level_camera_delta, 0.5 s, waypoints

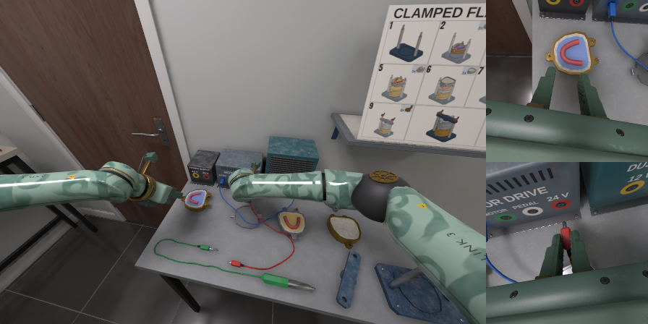R 30 494 426, 14 79 59, 98 -2 -19, 12. L -232 427 358, 22 81 54, 92 0 -38, 32. Base. Camera 556, 0 63 78, 100 0 0

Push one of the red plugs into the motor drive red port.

R501503508500499500488 L500500500 B500500500
